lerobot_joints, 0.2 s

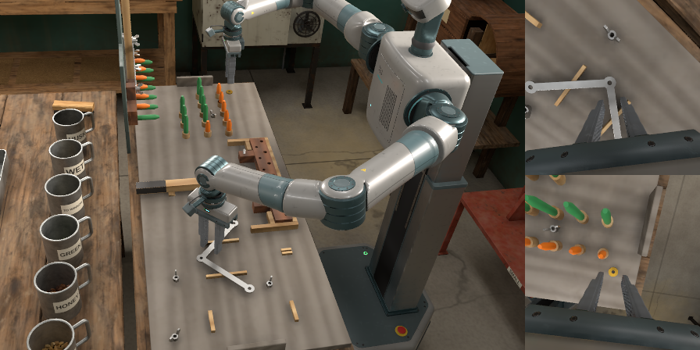R joints 87 81 -91 106 -92 86 -155, 496 -544 87, 0 0 -100, 1 -100 0, 38. L joints 91 38 -103 85 -88 78 -86, 681 263 43, -1 0 -100, 74 -67 0, 34. Torso joints 742. Base. Camera 861 1321 1204, -21 -74 -64, -97 21 8
{"right_j1.pos": 86.7, "right_j2.pos": 80.6, "right_j3.pos": -90.7, "right_j4.pos": 105.7, "right_j5.pos": -91.6, "right_j6.pos": 85.9, "right_j7.pos": -155.2, "right_grip.pos": 30, "left_j1.pos": 91.0, "left_j2.pos": 38.2, "left_j3.pos": -103.2, "left_j4.pos": 84.8, "left_j5.pos": -87.9, "left_j6.pos": 77.5, "left_j7.pos": -86.2, "left_grip.pos": 27, "t1.pos": 742.1, "forward.pos": 0.0, "left.pos": 0.0, "turn_left.pos": 0.0}

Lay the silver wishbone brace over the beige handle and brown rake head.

{"right_j1.pos": 86.7, "right_j2.pos": 80.7, "right_j3.pos": -90.7, "right_j4.pos": 105.7, "right_j5.pos": -91.6, "right_j6.pos": 85.9, "right_j7.pos": -155.2, "right_grip.pos": 30, "left_j1.pos": 90.8, "left_j2.pos": 38.2, "left_j3.pos": -103.3, "left_j4.pos": 84.8, "left_j5.pos": -88.2, "left_j6.pos": 77.2, "left_j7.pos": -86.1, "left_grip.pos": 27, "t1.pos": 742.3, "forward.pos": 0.1, "left.pos": 0.1, "turn_left.pos": 0.0}
